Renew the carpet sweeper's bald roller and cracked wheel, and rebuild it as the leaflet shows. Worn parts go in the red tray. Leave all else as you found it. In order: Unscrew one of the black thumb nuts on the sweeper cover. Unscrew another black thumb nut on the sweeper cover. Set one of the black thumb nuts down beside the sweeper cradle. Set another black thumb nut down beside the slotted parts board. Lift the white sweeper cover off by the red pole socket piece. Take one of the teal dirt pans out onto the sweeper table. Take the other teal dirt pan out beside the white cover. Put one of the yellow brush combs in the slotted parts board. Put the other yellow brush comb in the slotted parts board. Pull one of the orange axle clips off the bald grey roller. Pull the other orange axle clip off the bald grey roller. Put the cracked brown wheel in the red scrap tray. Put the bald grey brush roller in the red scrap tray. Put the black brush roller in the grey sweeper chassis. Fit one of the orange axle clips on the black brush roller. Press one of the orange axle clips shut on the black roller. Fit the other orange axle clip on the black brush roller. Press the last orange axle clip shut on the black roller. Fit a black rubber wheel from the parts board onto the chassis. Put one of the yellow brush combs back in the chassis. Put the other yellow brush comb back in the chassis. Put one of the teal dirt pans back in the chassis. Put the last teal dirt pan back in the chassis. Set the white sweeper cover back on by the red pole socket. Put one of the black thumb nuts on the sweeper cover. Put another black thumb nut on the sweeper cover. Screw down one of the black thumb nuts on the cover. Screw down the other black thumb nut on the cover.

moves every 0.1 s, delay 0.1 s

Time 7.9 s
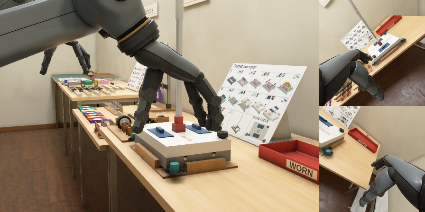C509 R507530380500600500595500531096t517487622i529606624m506607625r482607621e409507329 L434514485500600500405500470096t517513622i529394623m506393625r482393621e343512446

hold
R500503500 L500503500
R500510500e500509500 L500510500e500509500
R500517500e500518500 L500517500e501518500
R500519500e501522500 L500519500e502522501
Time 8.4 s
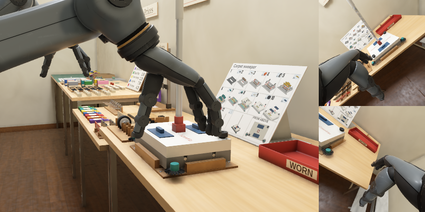C509 R507534380500600500595500531096t517487622i529606623m506607625r482607621e409511329 L434518485500600500405500470096t517513622i529394623m506393625r482393621e343516445

R500514500e501517500 L500515500e501518501
R500508500e500509500 L500508500e501509500
hold
hold
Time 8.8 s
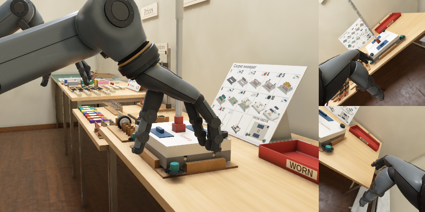C509 R507538380500600501595500531096t517487622i529606623m506607625r482607621e409516329 L434522485500600500405500470096t517513622i529394623m506393625r482393621e343521446

hold
hold
hold
hold
Rr501485501
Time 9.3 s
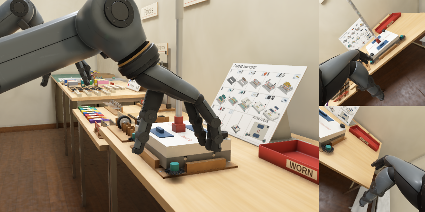C509 R507538380500600501595500531096t517487622i529606623m506607625r482607621e409516329 L434522485500600500405500470096t517513622i529394623m506393625r482393621e343520445

Rr504457493
Rr505438466
Rr503451449
Rr501477457
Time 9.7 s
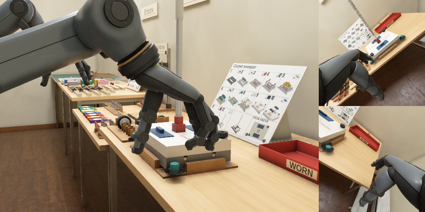C509 R507538380500600501595500531096t517487622i529606623m506607625r487544591e409516329 L434522485500600500405500470096t517513622i529394623m506393625r482393621e343520445

hold
Rr500499493
Rr500500496
hold
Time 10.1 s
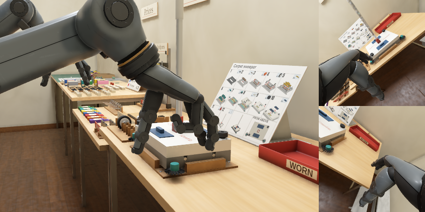C509 R507538380500600501595500531096t517487622i529606623m506607625r487540569e409516329 L434522485500600500405500470096t517513622i529394623m506393625r482393621e343520445

Lr501516502
Lr504543493
Lr505562466
Lr503548449
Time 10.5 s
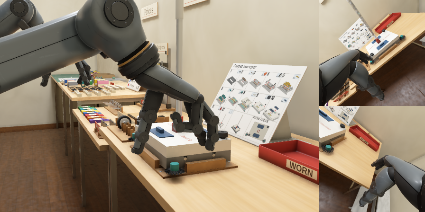C509 R507538380500600501595500531096t517487622i529606623m506607625r487540567e409516329 L434522485500600500405500470096t517513622i529394623m506393625r486437613e343520445

Lr501523458
hold
Lr500501493
R500499500 Lr500500495
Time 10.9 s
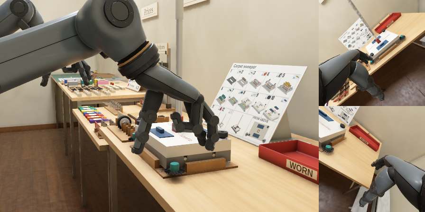C509 R507538380500600501595500531096t517487622i529606623m506607625r487540567e409516329 L434522485500600500405500470096t517513622i529394623m506393625r487460571e343520445

R500496499500499500500
R502485497501496500500e508495492
R504469494501492500500e516489483
R503455492501488501500e523482477
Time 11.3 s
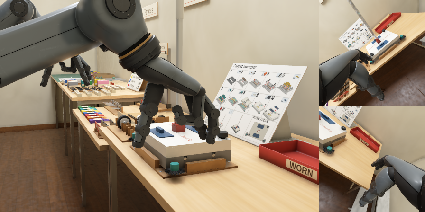C509 R508531378500600501593500537096t517487622i529606623m506607625r487540567e413514325 L434522485500600500405500470096t517513622i529394623m506393625r487460567e343521445

R499448494500485501500e525478475
R494448496499484500500e523477476
R491457498499486499500e517480480
R493474499499491500500e510487488
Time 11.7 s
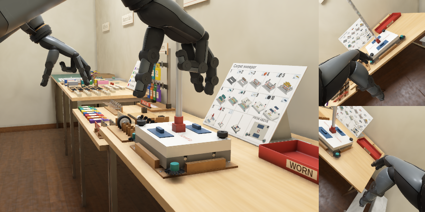C509 R506510376500600500583500556096t517487622i529606623m506607625r487540567e422504316 L434522485500600500405500470096t517513622i529394623m506393625r487460567e343520445

R497489500
hold
hold
hold
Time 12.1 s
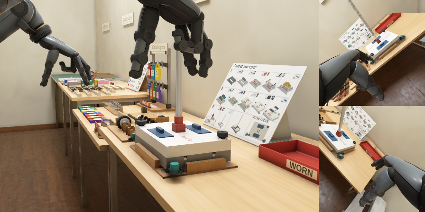C509 R505508376500600500581500559096t517487622i529606623m506607625r487540567e424503315 L434522485500600500405500470096t517513622i529394623m506393625r487460567e343520445

hold
L502499497500502500500
L508499492501507499500
L516498484502515499500
L522497475503523498500e510503520
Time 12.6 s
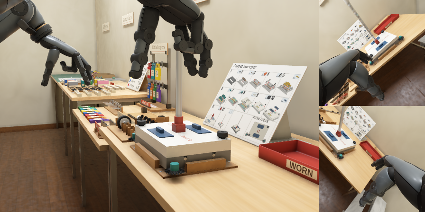C509 R505508376500600500581500559096t517487622i529606623m506607625r487540567e424503315 L435522483501600501403501474096t517513622i529394623m506393625r487460567e344521446

L527496466504530498500e512503526
L528496458505536498500e517501531
L527497452507542497500e521500535
L522500449508547497500e524498539
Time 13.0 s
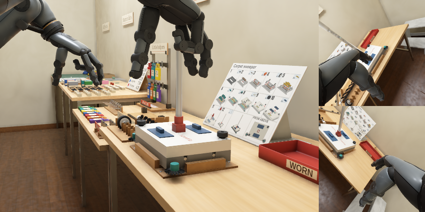C509 R505508376500600500581500559096t517487622i529606623m506607625r487540567e424503315 L446520469504600506401503517096t517513622i529394623m506393625r487460567e349522457

L516503448510551498500e527493542
L508507450511554499500e530488545
L500512457511554501500e532483546
L493516467510553503500e532478546
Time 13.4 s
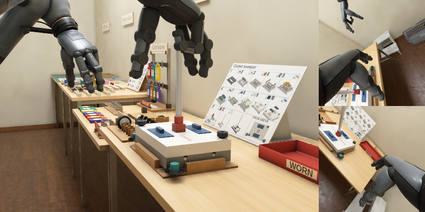C509 R505508376500600500581500559096t517487622i529606623m506607625r487540567e424503315 L454521448514598515439497580096t517513622i529394623m506393625r487460567e361519475

L488518479509552504500e532472545
L484519491507549506500e530468543
R500500500 L482517503505544508500e527464540
L482514513503539510500e524461536
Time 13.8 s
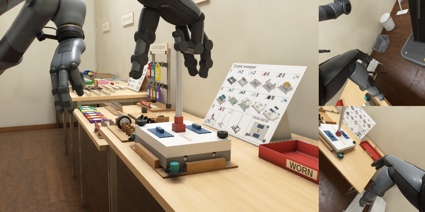C509 R505508376500600500581500559096t517487622i529606623m506607625r487540567e424503315 L449530438520597515520481596096t517513622i529394623m506393625r487460567e377503499

L483510520501534511500e521460532
L484505523499528511500e517460528
L486500525498522510500e513462524
L489496524496517510500e509466519
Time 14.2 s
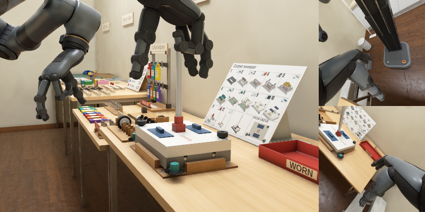C509 R505508376500600500581500559096t517487622i529606623m506607625r487540567e424503315 L442533446512599509564486576096t517513622i529394623m506393625r487460567e384487511

L491494521496513509500e507470515
L493494518496509507500e505475511
L495495513497506505500e502482508
L497496508498504503500e501489505
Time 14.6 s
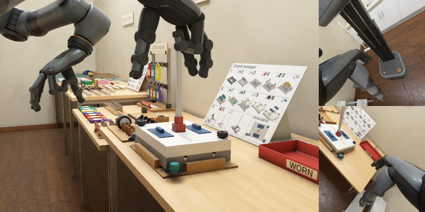C509 R505508376500600500581500559096t517487622i529606623m506607625r487540567e424503315 L438531454502600502576497565096t517513622i529394623m506393625r487460567e386477516

L499498504e501495502
hold
hold
hold
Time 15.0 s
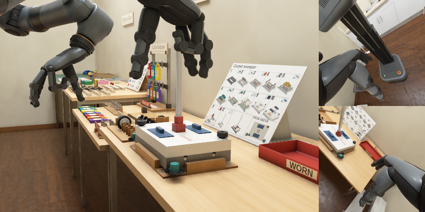C509 R505508376500600500581500559096t517487622i529606623m506607625r487540567e424503315 L437530456500600500579500562096t517513622i529394623m506393625r487460567e387474517

B500500504
B500500516
B500500533
R500500502500499500500 L499500502 B500500550
B500500561
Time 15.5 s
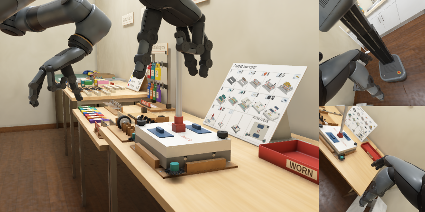C509 R506508385500600500577500564096t517487622i529606623m506607625r487540567e430503321 L434530461500600501575500567096t517513622i529394623m506393625r487460567e376474519

R499499503 B500500568
B500500570
B500500567
B500500559
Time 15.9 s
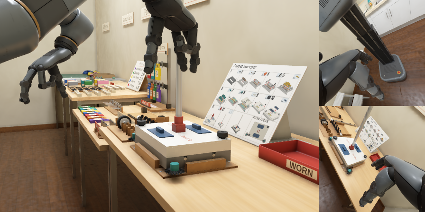C509 R506508413500600500564500577096t517487622i529606623m506607625r487540567e441503334 L421530475500600500562500579096t517513622i529394623m506393625r487460567e357474521

B500500547
B500500532
B500500516
R501500497 L501499498500500500500 B504500503
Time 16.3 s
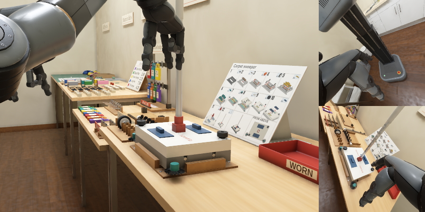C509 R501508436500600500551500586096t517487622i529606623m506607625r487540567e450503348 L408530484500600500549500587096t517513622i529394623m506393625r487460567e337474520

B515500498
B528500498
B541500500
B550500501
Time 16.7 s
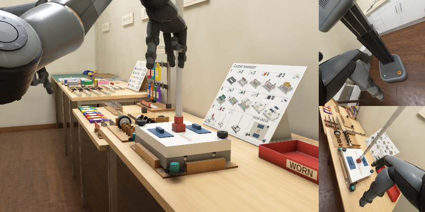C509 R507507440500600500551500586096t517487622i529606623m506607625r487540567e458503354 L413530488500600501549499587096t517513622i529394623m506393625r487460567e346474527

B557500501
B560500501
B561500501
B558500501
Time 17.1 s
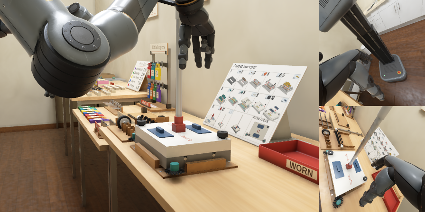C509 R527508457500600500551500586096t517487622i529606623m506607625r487540567e478503371 L433530505500600500549500587096t517513622i529394623m506393625r487460567e365474544

L500500500 B552500501
B543500501
B532500501
B520500501
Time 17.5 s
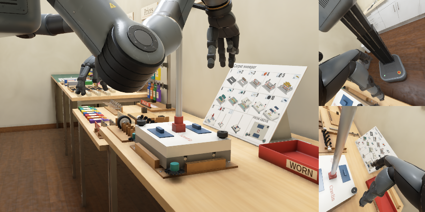C509 R544508472499600499551501586096t517487622i529606623m506607625r487540567e493503384 L450531520499600500548500588096t517513622i529394623m506393625r487460567e380474556

B508500498
B503500488
B504500471
R500500498 L501500499 B509500453
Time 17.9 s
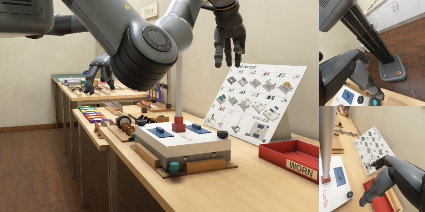C509 R546507471500600500553500585096t517487622i529606623m506607625r487540567e493503383 L453530521500600500550500587096t517513622i529394623m506393625r487460567e386474559

R504502499500501500500 B513499440
B515499434
B514499433
B513499438
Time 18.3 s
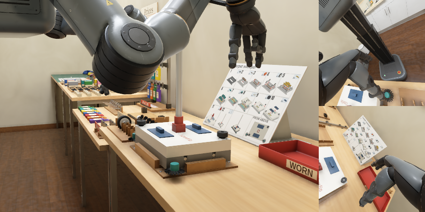C509 R556508447500600499568500574096t517487622i529606623m506607625r487540567e486503369 L474531513500600500565500576096t517513622i529394623m506393625r487460567e415475562

B511499447
B509500462
B505500479
R500500502
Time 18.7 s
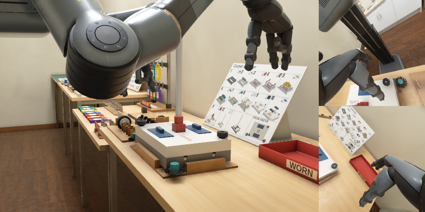C509 R559508427500600500578500563096t517487622i529606623m506607625r487540567e481503361 L487530503500600500575500566096t517513622i529394623m506393625r487460567e434475561

R499500503 L498500502
hold
hold
hold
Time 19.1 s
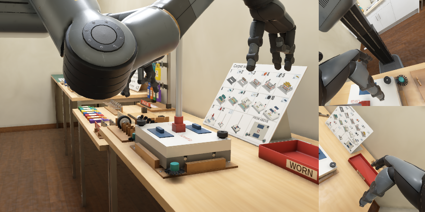C509 R559508427500600500578500563096t517487622i529606623m506607625r487540567e481503361 L487530504500600500575500566096t517513622i529394623m506393625r487460567e433474562

hold
hold
hold
hold
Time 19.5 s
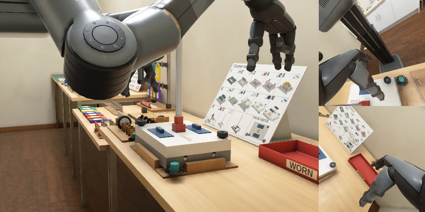C509 R559508427500600500578500563096t517487622i529606623m506607625r487540567e481503361 L487530504500600500575500566096t517513622i529394623m506393625r487460567e433474562

hold
hold
R497507509t500504501i500496501m500496500 L499503500t500496501i500504501m500504500
R493514519t500510502i499491501m500490500 L498505501t500490502i499509501m500510500
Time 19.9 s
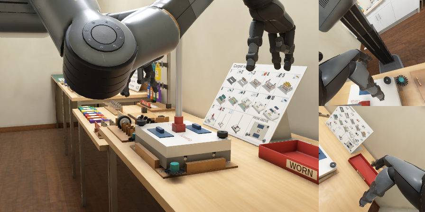C509 R559508427500600500578500563096t517487622i529606624m506607625r487540567e481503362 L487530504500600500575500566096t517513622i529394624m506393625r487460567e433475562

R489520528500499500500t500511501i499489501m500488500 L497507502500499500500t500489501i499511501m500512500
R487524533t500512501i499488500m500488500 L497509502t500488501i499512500m500512500
R487526534t500512500i499488500m500488500 L497512502500499500500t500488500i499512500m500512500
R487526534t500512500i499489500m500488500 L497513502500499500500t500488500i499511500m500512500
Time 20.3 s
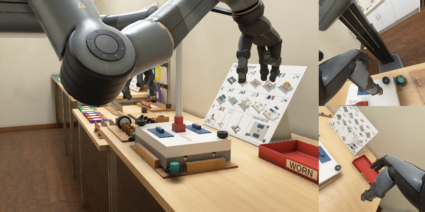C509 R555516438500600500577500564079t517499624i528594625m506595625r487540567e479506365 L486533504500600500575500567079t517501624i528406625m506405625r487460567e432475562

R487526534500499500500t500512500i499488500m500488500 L497512502500499500500t500489500i499512500m500512500
R487526535t500501500i500499500m500499500 L498511501t500499500i500501500m500501500
R487527535501499500500t500513499i500494500m500494499r500500498 L498511501t500487499i500506500m500506499r500500498
R487526534t499500500i500498500m500498500r500500499 L499510500t499500500i500502500m500502500r500500499
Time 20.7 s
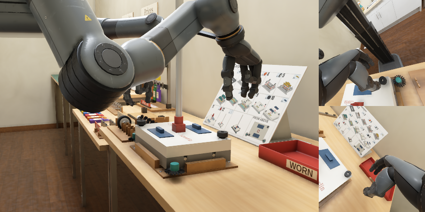C509 R548529455500600500577501564055t517511624i527582625m506583625r487540567e477511374 L485539505500600500574500567055t517490624i527418625m506417625r487460567e430478561

R489526529t500503500i500495500m500495500 L499510500t500497500i500505500m500505500
R491526523t501510499i500494499m500495499 L499509500t501490499i500506499m500505499
R494523514500499500500t502530493i499486497m500486496r500501498 L500506500t502470493i499515497m500514496r500500498
R497518506t500502500i500499500m500499500r500500501 L500503499t500498500i500501500m500501500r500500501
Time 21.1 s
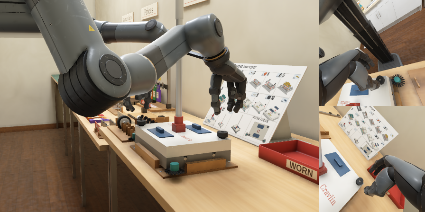C509 R543540467499600500576500565039t517520623i526575624m506577624r487540566e475514379 L485544505500600500574500567039t517480623i526425624m506424624r487460566e430479561

R500511500t499491501i500505501 L500502499t499509501i500495501
R500505499t499483503
R500502500 L500501500
hold
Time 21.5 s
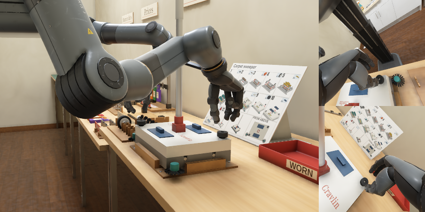C509 R543544467500600500576500565042t517518624i526577625m506576624r487540567e474514379 L485544505500600500574500567042t517482623i526423625m506424624r487460567e430480560

hold
hold
hold
R499509501 L503504501
R499517502 L505509503
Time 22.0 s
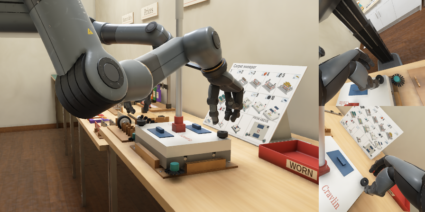C509 R543545467500600500576500565044t517517624i526577625m506577624r487540567e474514380 L485545505500600500574500567043t516483623i526423625m506423624r487460567e431480560

R499519501 L506511504
R500516500t500505500i500497500m500498500 L505512503
R500511500t500507500i500495500m500496500 L502514501
R499507500i500495500 L500515500t500496500i500503500m500502500
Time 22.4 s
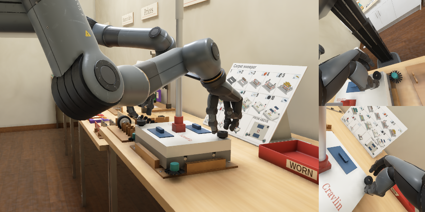C509 R543552468499600500576500565043t517517624i526577625m506576624r487540567e472515380 L487549507500600500574500567043t516483623i526423625m506423624r487460567e432481559

R499504500t500505500i499495500m500496501 L500511499t500494500i500505500m500504500
R500502500t500504500i499495500m500496501 L500507500i500505500m500504500
Rt500504500i499495500m500495500 Lt500496500i499505500m500504500
Rt500504500i499494500m500494500 L500502500t500496500i499505500m500504500
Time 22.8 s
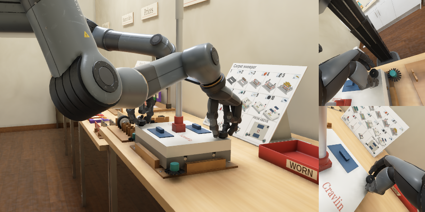C509 R543554468500600500576500565028t517525624i526569625m506571625r487540567e472515380 L487554507500600501574500567034t516478623i526428625m506427624r487460567e432483558

Rt500504500i499494500m500494500 L500501500500499500500i499505500m500504500
Rt500499500i500499500m500495500 Lt500496500i499506500m500504500
Rt501507498i500495498m500497498r500500499 Lt500496500i500500499m500504500
Rt502522492i499488496m500491495r500500497 Lt500496500i500500499m500504500
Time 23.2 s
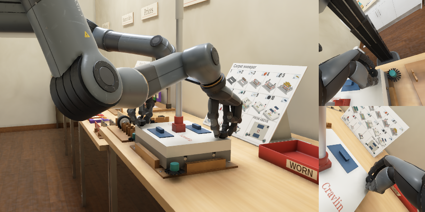C509 R543554468500600500576500565024t517526624i525567625m506566626r487540567e472515380 L487555507500600500573500568027t517475624i525432625m506431624r487460567e432484558

Rt504534487i499483494m500485493 Lt500499500m500501500
Rt503526491i499486496m500488495r500500497 Lt501489497i499509498m500505498r500500499
Ri499486496r500500497 Lt502480493i499514497m500509496r500500497
Rr500500497 Lt502482495i499512498
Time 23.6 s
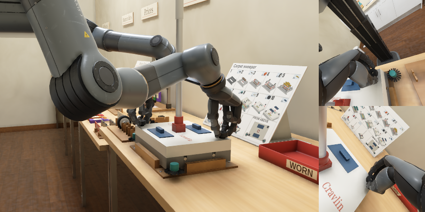C509 R543554468499600500576500565020t516529623i525566624m506566624r487540564e472515380 L487555507500600500573500568023t517472623i525432624m506433624r487460567e432484558

Rm500488495r500500497 Lt503480493i499513497m500510496r500500497
Lt503477492i499515496m500511496r500500497
R500500500500488500500r500500497 L500499499500488500500t503475491r500500497
R500500500500466500500 L500500499500466500500t503474490i499517495m500513495r500500497
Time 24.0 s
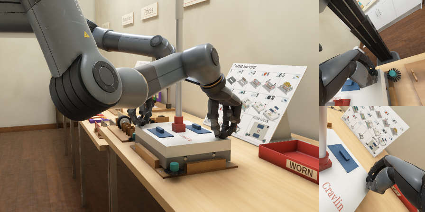C509 R543554468500600500574500567020t516529623i525565625m506566624r487540560e473514379 L487555507500600501572500569020t516471623i525434625m506434624r487460562e431484558

R500500499500450500500t504527490i499485495m500487495r500501498 L500500499500451499500t504473490r500500497
R500500499500445500500t504531487i499483494m500485494 L500499499500446499500t504472489m500513495e454493515
R500500499500445501500t505534485i498481493m500483493r500501499e544468502 L500500499500445500500t505468487i499518494m500515494r500499498
R500500500500445501500t505535484r500501499 L501500499500445500500t505465484i498520493m500516493r500499498
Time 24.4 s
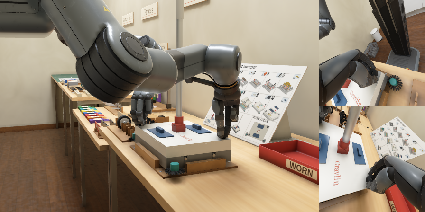C509 R543554468501600499512501599019t517529623i525565624m506566624r487541558e491501373 L487555507500600501508499600020t516471623i525434625m506435624r487460559e412481564

R500499500500445501500r500501499 L501500499500446500500
R500499501500448501500t505535484r500501499 L501500499500448499500r500499499e456507494
R500499501500450502500 L502500499500450499500
R499499501500450501500 L502499498500450499500e456539467
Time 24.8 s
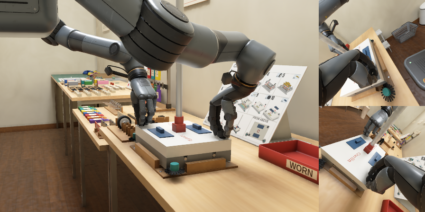C509 R543554467501600500445501584019t517529623i525565624m506565624r487542557e502493383 L487555507499600501442499581019t516471623i525435625m506435624r487459557e397481563

R499499502500454501500 L503499499500454499500
R499498501500472500500 L502499500500471499500t507463483r500499499
R498498501500491500500
L503499500501499500500
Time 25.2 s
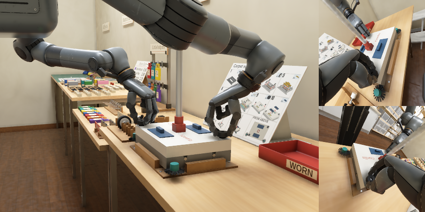C509 R543554467500600500407500536019t517529623i525565624m506565625r486542556e509486400 L486555506500600499405500533019t515471623i525435625m506436624r486458557e382496549

hold
hold
R499499501500499500500t503526491i499486496m500488495 Lt504473491i499513496m500511496
R499499501500502500500t501508498i500496499m500496499 L502499499500503500500t501492498i500504499m500503499
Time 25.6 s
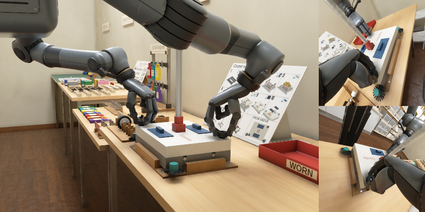C509 R543554467500600500407500536019t517529623i525565624m506565625r486542556e509486401 L487555506499600500405500532019t516472623i525436625m506436624r486457556e382496549

R499499501499521500500t500499500i500501500m500501500 L502500498500521500500t500501500i500499500m500499500
R499500501499541500500t500499500i500501500m500502500 L501501498500542500500t500501500i500499500
R500500500500550500500t500500499i500502500m500502500 L500501500500550500500t500500499i500498500m500498500e547455539
R500501499501551499500t501500499i500503500m500503500 L500501502500550500500t500500499i500497500m500497500
